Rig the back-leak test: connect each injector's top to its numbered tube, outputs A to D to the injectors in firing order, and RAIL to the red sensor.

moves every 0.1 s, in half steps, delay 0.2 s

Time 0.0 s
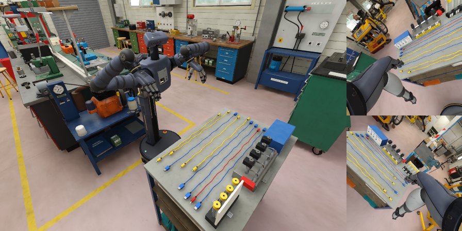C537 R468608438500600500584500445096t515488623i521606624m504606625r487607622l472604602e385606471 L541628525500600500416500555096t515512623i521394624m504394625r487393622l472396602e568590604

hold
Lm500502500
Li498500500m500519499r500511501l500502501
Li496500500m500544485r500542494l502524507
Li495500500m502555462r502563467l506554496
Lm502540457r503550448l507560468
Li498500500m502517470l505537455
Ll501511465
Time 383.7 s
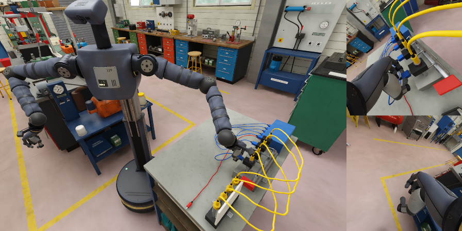C537 R289678414503599489401504510017t517525606i517569608m506543574r490540566l479540559e274582468 L580676382507599492425500434003t519466606i518438610m506458569r490457556l478458550e545601443

Lm500504506
Lm500504507
Lm500503507
hold
hold
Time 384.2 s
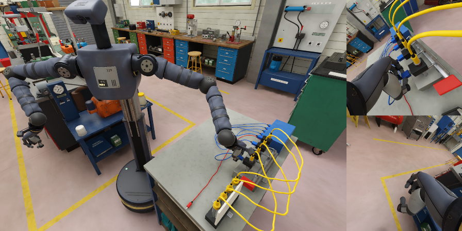C537 R289678414503599489401504510017t517525606i517569608m506543574r490540566l479540559e274582468 L580676382507599492425500434000t520466606i518438610m506464580r490457556l478458550e545601443

L503500497500494500500
L504500496500488500500
L507500493500484500500
L509498490499484499500
L511498488499490499500
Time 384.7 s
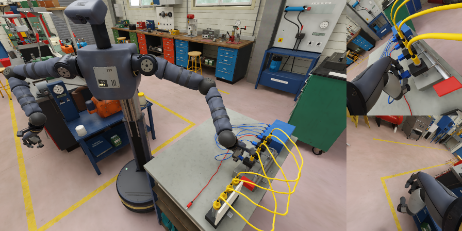C537 R289678414503599489401504510017t517525606i517569608m506543574r490540566l479540559e274582468 L580676382508599493429500430000t519466606i518438610m506465582r490457556l478458550e545602442

L513498488
hold
L509500490499500501500
hold
hold
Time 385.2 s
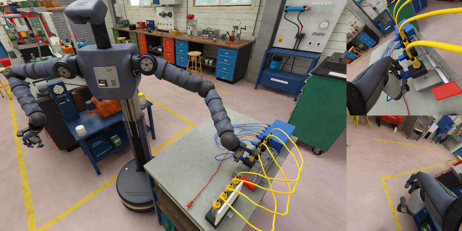C537 R289678414503599489401504510017t517525606i517569608m506543574r490540566l479540559e274582468 L581676381508599493433501426000t517466606i518438610m506465582r490457556l478458550e543605440

Lm499501508
hold
Lm500501509
L504500493m500499510
Lm500497511
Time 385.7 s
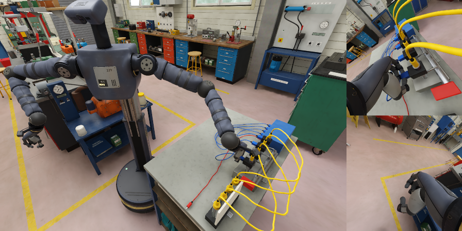C537 R289678414503599489401504510017t517525606i517569608m506543574r490540566l479540559e274582468 L582676381508599493433500426000t517466606i518438610m506467588r490457556l478458550e543605440

Lm500494513
hold
hold
hold
L508500488
L512500484
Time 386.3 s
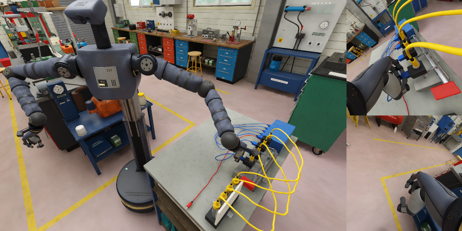C537 R289678414503599489401504510017t517525606i517569608m506543574r490540566l479540559e274583468 L581676381508599493433500426000t518465606i518437611m506469592r490457556l478458550e543605439

L516498479
L517498478
L519500479
Lm499496501
Lm498495501
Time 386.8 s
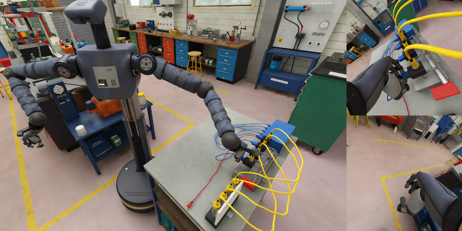C537 R288678415503599488401504510017t517525606i517569608m506543574r490540566l479540559e274583468 L582676380508599494433501426000t518465606i518437611m506469593r490457556l478458550e542606438

Lm498494503
L516500479m499494506
L517500478m500494509
Lm501495512
L508500488
